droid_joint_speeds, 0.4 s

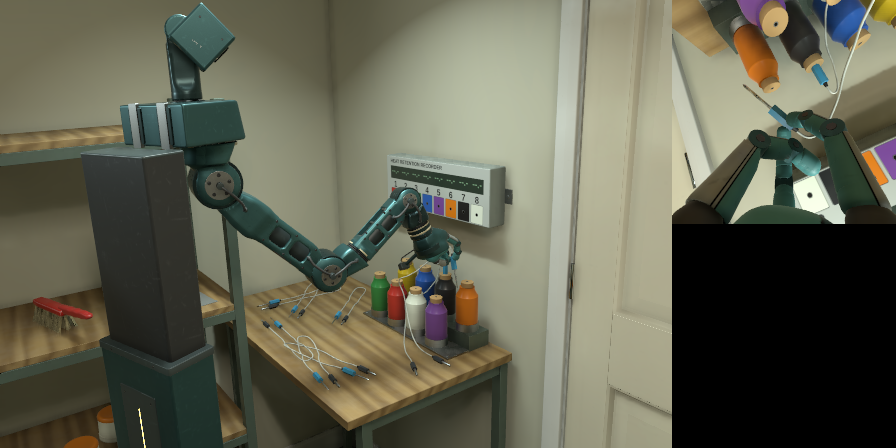R joints 32 39 92 -11 -109 -48, 614 -299 265, 79 -13 -60, 59 38 71, 19, tips 0 29 106, 10 6 152, -10 6 152. Torso joints 716. Base. Camera -727 -948 755, 77 59 -25, 60 -80 -5

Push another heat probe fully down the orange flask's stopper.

[0.09, -0.10, -0.01, 0.65, 0.44, 0.91, 0.97, 0.000, 0.000, 0.000, 0.000, 0.000, 0.000, 0.000, 0.000, 0.000, 0.000, 0.000, 0.000, 0.000]
